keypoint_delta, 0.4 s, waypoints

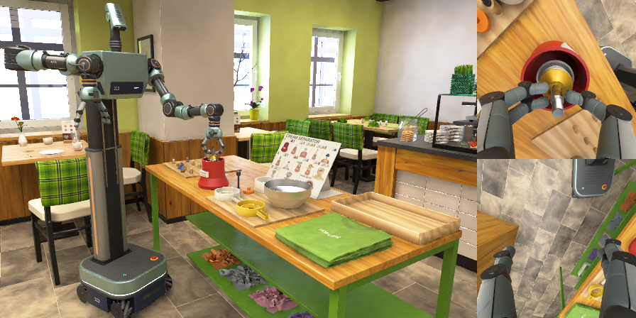R -617 175 1542, 0 100 0, 53 0 85, 126, tips 0 -75 146, 12 74 147, -12 74 147. L -133 386 1911, -4 100 -4, -99 -4 16, 21, tips 0 20 130, 12 -18 131, -12 -18 131. Base. Camera 562, 0 21 98, 100 0 0

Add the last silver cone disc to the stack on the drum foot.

R499500500501500500501500500 L498443517496499501506499500t500502499i500497500m500498500 B500500500
